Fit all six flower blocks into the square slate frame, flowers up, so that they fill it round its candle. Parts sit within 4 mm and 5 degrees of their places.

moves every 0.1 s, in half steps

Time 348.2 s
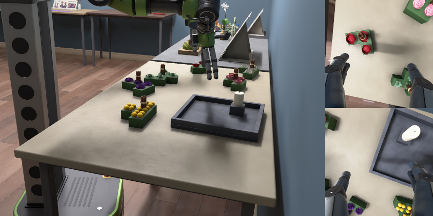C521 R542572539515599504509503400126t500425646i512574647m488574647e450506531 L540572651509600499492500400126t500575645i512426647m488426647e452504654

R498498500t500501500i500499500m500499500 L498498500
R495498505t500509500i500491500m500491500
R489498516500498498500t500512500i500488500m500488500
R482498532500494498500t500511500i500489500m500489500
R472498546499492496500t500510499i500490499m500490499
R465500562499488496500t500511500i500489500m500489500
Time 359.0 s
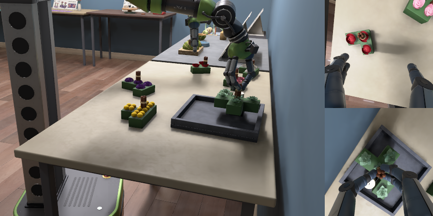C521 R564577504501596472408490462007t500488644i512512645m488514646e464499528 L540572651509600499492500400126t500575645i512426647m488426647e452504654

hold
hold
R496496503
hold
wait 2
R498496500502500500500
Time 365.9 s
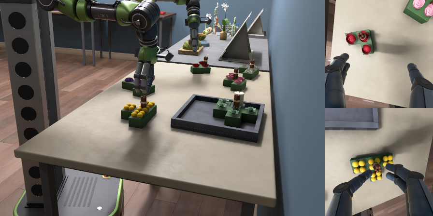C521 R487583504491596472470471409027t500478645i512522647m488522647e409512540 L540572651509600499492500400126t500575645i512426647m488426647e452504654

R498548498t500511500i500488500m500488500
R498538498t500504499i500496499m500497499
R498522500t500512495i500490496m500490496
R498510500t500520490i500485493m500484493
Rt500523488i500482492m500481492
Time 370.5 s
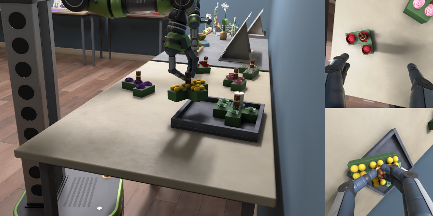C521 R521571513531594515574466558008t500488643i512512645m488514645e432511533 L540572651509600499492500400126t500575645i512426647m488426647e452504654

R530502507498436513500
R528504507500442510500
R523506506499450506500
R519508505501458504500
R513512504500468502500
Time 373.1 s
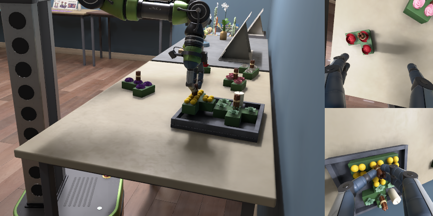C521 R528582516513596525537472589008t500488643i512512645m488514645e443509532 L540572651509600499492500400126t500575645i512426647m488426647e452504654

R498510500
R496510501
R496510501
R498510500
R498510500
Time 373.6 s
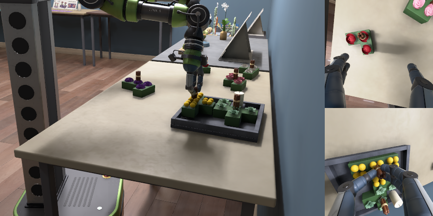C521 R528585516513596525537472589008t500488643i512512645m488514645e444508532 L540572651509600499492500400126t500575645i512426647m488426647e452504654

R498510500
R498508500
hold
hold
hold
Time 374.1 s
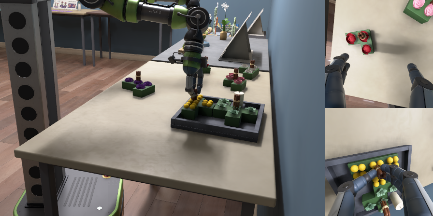C521 R528586516513596524537472589008t500488643i512512645m488514645e444508532 L540572651509600499492500400126t500575645i512426647m488426647e452504654

hold
R498502500t500511495i500491496m500488494
Rt500499500i500499500m500499500
R498500500t500499500i500501500m500501500
R498494500t500498500i500503500m500502500
R498482500t500497500i500504500m500503500
R498468500t500491500i500510500m500508500
R498450500t500481501i500519500m500517500
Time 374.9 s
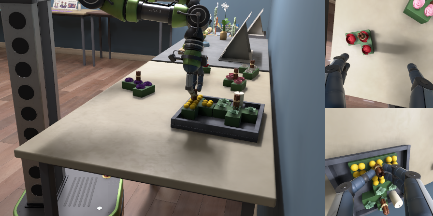C521 R528584516513596524537472589019t500482643i512518645m488519646e444509532 L540572651509600499492500400126t500575645i512426647m488426647e452504654

R496438501t500484502i500517501m500514501
R498424500i500511501
R498418500i500503501
R498424500
R498440500
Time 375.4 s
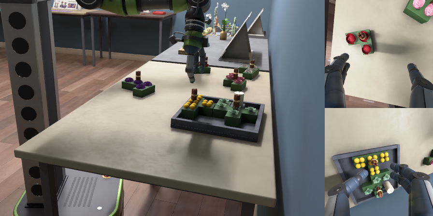C521 R528568516513596524537472589049t500467645i512533647m488532647e442509532 L540572651509600499492500400126t500575645i512426647m488426647e452504654

R498464500
hold
R498494498
hold
hold
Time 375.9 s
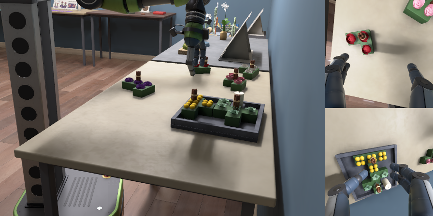C521 R528564516513596525537472589049t500467645i512532647m488532647e442509532 L540572651509600499492500400126t500575645i512426647m488426647e452504654

R498498500
B500501495
B500502485
B500503473
B499504463
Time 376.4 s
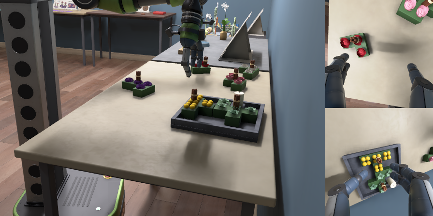C521 R524564510514596524542473586049t500467645i512532647m488532647e440509531 L543572644509600498486499401126t500575645i512426647m488426647e455504652

B499506454
B499507445
B500508436
B500509430
B500510425
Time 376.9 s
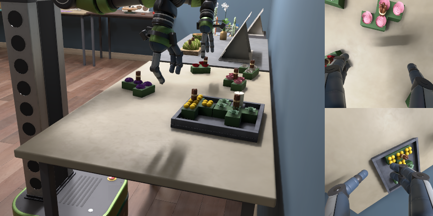C521 R502564487519596520560472575049t500467645i512532647m488532647e426509527 L551572614509600496464500407126t500575645i512426647m488426647e466504642

B499510421
B499510419
B500510419
B500510419
B499509421
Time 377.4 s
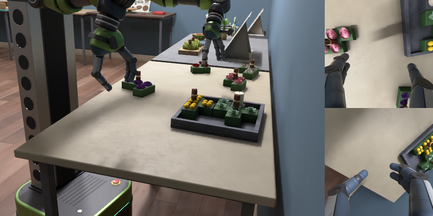C521 R467564465524596514580472554049t500467645i512532647m488532647e406509526 L551572572507600494438500421126t500575645i512426647m488426647e478504624

B499509426
B500509432
B500508438
B499506446
B499505455
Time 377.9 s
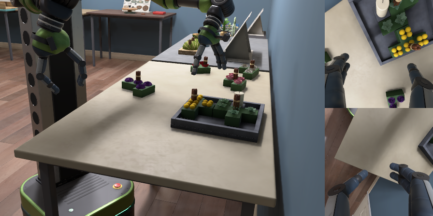C521 R436564456527596508590472534049t500467645i512532647m488532647e389509529 L542572541506600493422500437126t500575645i512426647m488426647e483504608

B500504466
B500503476
B500502487
hold
hold
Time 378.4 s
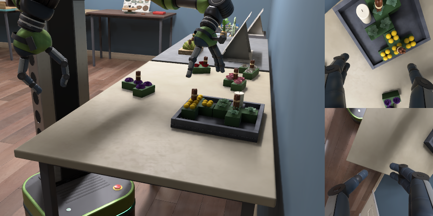C521 R427564455527596506592472528049t500467645i512532647m488532647e384509531 L539572533505600492418500442126t500575645i512426647m488426647e484504602

hold
hold
hold
L501498519501506498500t500491500i500509500m500509500
L504498541502510497500t500488500i500512500m500512500
L508498571500518491500t500489500i500511500m500511500
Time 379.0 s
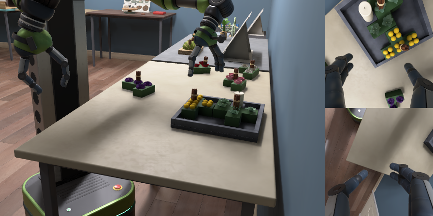C521 R427564455527596506592472529049t500467645i512532647m488532647e385509531 L540572537506600492416501445113t500566646i512436647m488436647e484504603

L510500595498524487500t500489499i500511499m500511499
L514500618496532479500t500489500i500511500m500511500
L514500634497536473500t500489500i500511500m500511500
L515500644498538467500t500488500i500512500m500512500
L516500647502538464500t500488500i500512500m500512500
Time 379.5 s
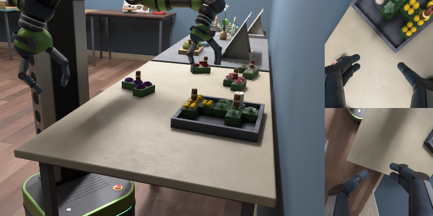C521 R427564455527596506592472529049t500467645i512532647m488532647e385509531 L543572564522597486407516468080t500549646i512452647m488452647e473510617

L516500647508536465500t500489500i500512500m500512500
L516500647512536467500t500488500i500512500m500512500
L516500647517536470500t500499500i500501500m500501500
L519500646519536474500t500491498i500507499m500507499
L519500646522536478500t500497500i500503500m500503500
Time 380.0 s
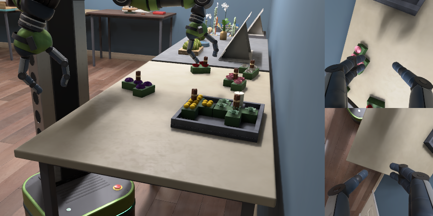C521 R427564455527596506592472529049t500467645i512532647m488532647e385509531 L547572596539591486408539496057t500537645i512463646m488463646e458512626

L520500647524536482500t500495500i500505500m500505500
L519500646524536486500t500492499i500506499m500506499
L520498647524536490500t500480495i500515497m500515497
L520500647523536497500t500495500i500504500m500504500
L522500648520538505500t500506501i500497501m500497501
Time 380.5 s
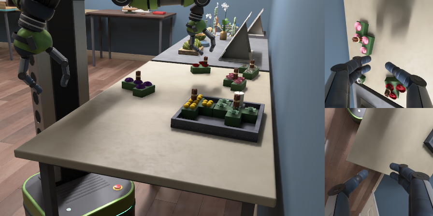C521 R427564455527596506592472529049t500467645i512532647m488532647e385509531 L551572627542590488415544528033t500524643i512474645m488474645e455513627

L522502648516538509500t500511503
L523504646511538513500
L522508636506536515500
L519512621501532514500t500501500
L515516600499526511500
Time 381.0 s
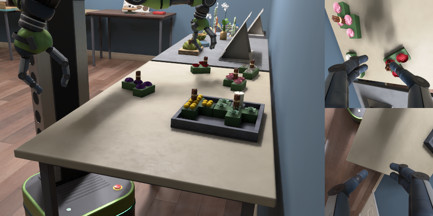C521 R428564455527596506592472529049t500467645i512532647m488532647e385509531 L555574656529594482422535552048t500533646i512468646m488468646e468511631

L510518579500520504500
L507520552500514500500
L503518531
L501512514
hold
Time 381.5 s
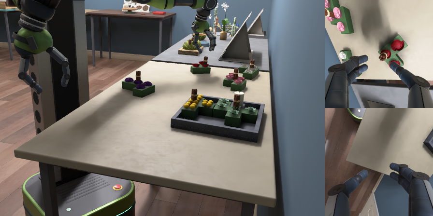C521 R428564455527596506592472529049t500467645i512532647m488532647e385509531 L556578666527594479426534558049t500534645i512468646m488468646e474510635

L499500502500500500500
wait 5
L496498500
hold
hold
hold
L498512499t500496500i500504500m500504500
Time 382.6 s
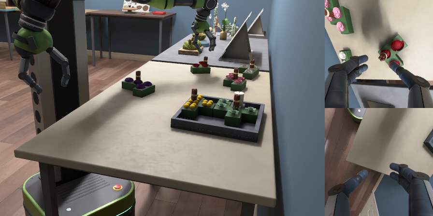C521 R428564455527596506592472529049t500467645i512532647m488532647e385509531 L556578666527594479426534558049t500534645i512468646m488468646e474510636

L498526499t500488500i500512500m500512500
L498542499t500488500
L497550501t500488500i500512500m500512500
L497546501t500488500i500512500m500512500
L497538501t500497499i500502499m500502499
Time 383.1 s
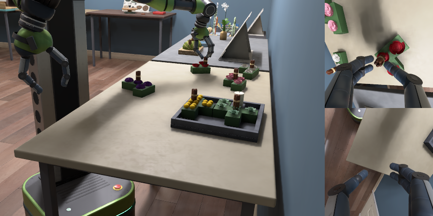C521 R428564455527596506592472529049t500467645i512532647m488532647e385509531 L556587665527594479426534558019t500519646i512482647m488482647e475510636

Lt500487495i500509497m500509497
Lt500479489i500516493m500516493
L496502500t500472484i500523490m500523490
Lt500475486
Li500523490
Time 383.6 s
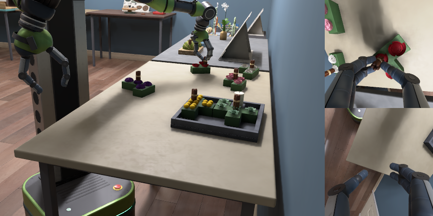C521 R428564455527596506592472529049t500467645i512532647m488532647e385509531 L556590665527594479426534558008t500512643i512485645m488488645e476509636

L497496501t500477488
L499490502
L499480502
L500466500
L498454499
L498450499
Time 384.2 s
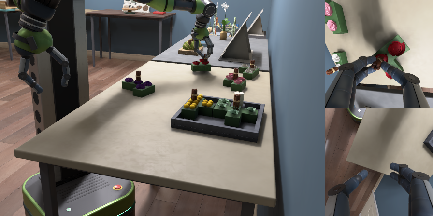C521 R428564455527596506592473529049t500467645i512532647m488532647e385509531 L556585665527594479426534558008t500512643i512486645m488488645e475510636

L497454501
L497468501
hold
hold
hold
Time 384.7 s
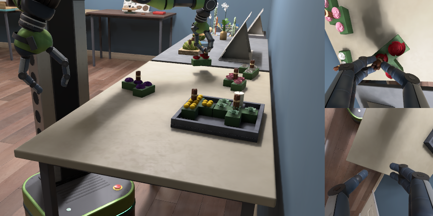C521 R428564455527596506592472529049t500467645i512532647m488532647e385509531 L556579665527594479426534558008t500512643i512486645m488488645e474510635

L497480485500496500500
L495462465501492498500
L490456428500484496500
L487462396500476491500
L485472368500470488500
